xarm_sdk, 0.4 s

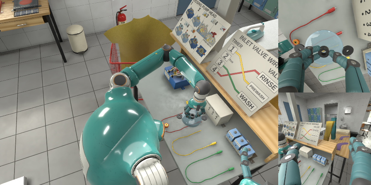R 376 -366 427, 88 47 -7, 48 -88 4, 126, tips 0 -75 146, 12 74 147, -12 74 147. L 407 37 132, 0 -1 -100, 90 -44 0, 21, tips 0 19 145, 12 -19 146, -12 -18 147. Base. Camera -79 -435 1050, 21 61 -76, 94 -34 -1
right.set_servo_cartesian([376.1, -365.7, 427.0, 149.5, -85.4, 58.9])
right.set_gripper_position(850)
right.move_thumb(0.0, -74.9, 145.6)
right.move_index(11.5, 73.6, 146.7)
right.move_middle(-11.5, 73.6, 146.7)
left.set_servo_cartesian([407.4, 37.1, 132.2, 179.9, 0.3, 63.6])
left.set_gripper_position(139)
left.move_thumb(0.0, 18.9, 145.3)
left.move_index(11.5, -19.2, 146.1)
left.move_middle(-11.5, -18.4, 146.6)
base.move(0.0, 0.0, 0.0)

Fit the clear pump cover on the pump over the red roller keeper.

right.set_servo_cartesian([376.0, -365.7, 427.0, 149.7, -85.3, 58.7])
left.set_servo_cartesian([435.4, 131.5, 156.9, 180.4, 0.0, 45.8])
left.set_gripper_position(40)
left.move_thumb(0.0, 6.3, 140.6)
left.move_index(11.5, -9.7, 142.8)
left.move_middle(-11.5, -7.5, 142.9)
